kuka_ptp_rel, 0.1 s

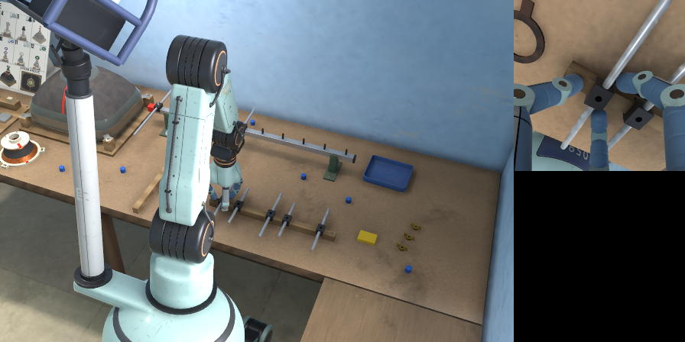R joints -7 3 142 7 23 89, 272 52 754, 0 7 -100, 1 -100 -7, 38, tips 0 -27 146, 24 13 146, -24 13 146. Torso joints 110. Base. Camera -751 -471 1915, 68 28 -68, 38 -92 0

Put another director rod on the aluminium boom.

GRIP(36.9)
SET_thumb({thumb_x 0.0, thumb_y 1.6, thumb_z 0.0})
SET_index({index_x -2.0, index_y -1.1, index_z 0.0})
SET_middle({middle_x 1.7, middle_y -1.1, middle_z 0.3})
